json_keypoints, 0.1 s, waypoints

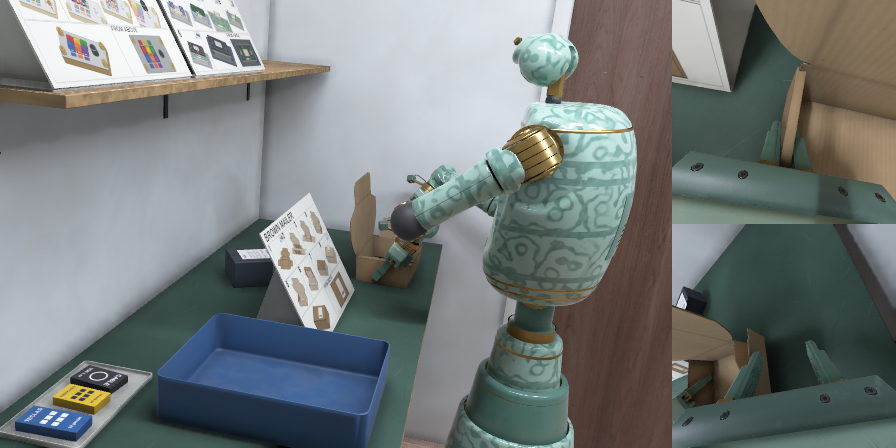R 506 -359 919, 52 44 -73, 16 -89 -43, 60. L 445 3 847, 54 10 -84, 16 -99 -2, 10. Base. Camera -123 1699 1499, 37 -89 -27, -91 -41 8
{"right": {"points": [443.4, -412.6, 1006.4, 499.6, -323.6, 936.2, 512.1, -394.8, 901.7]}, "left": {"points": [380.0, -9.0, 947.8, 446.9, -11.9, 847.2, 442.2, 17.8, 847.7]}, "base": [0.0, 0.0, 0.000]}

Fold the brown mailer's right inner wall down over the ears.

{"right": {"points": [439.3, -388.2, 986.6, 492.6, -283.5, 935.7, 504.8, -353.6, 882.1]}, "left": {"points": [378.1, -10.7, 942.2, 446.7, -11.1, 842.7, 442.2, 17.7, 843.7]}, "base": [0.1, -0.1, 0.000]}
